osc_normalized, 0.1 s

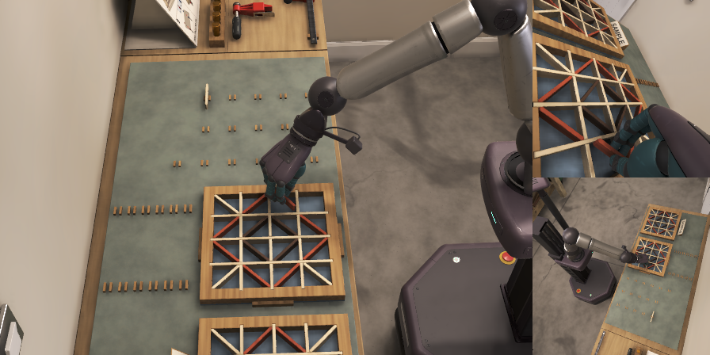R 614 68 61, 10 -4 -99, 71 70 4, 1, tips 15 38 124, 23 55 125, 7 54 125, -11 43 56, -22 42 51. Base. Camera 658 1020 1254, -1 -64 -77, -100 3 -2

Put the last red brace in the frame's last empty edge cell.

[0.000, 0.001, -0.006, 0.001, -0.006, 0.021, 1.00, 0.000, 0.000, 0.000, 0.000, 0.000, 0.000, 0.000, 0.000, 0.000, 0.000, 0.000, 0.000, 0.000, 0.000, 0.000, 0.000, 0.000, 0.000]
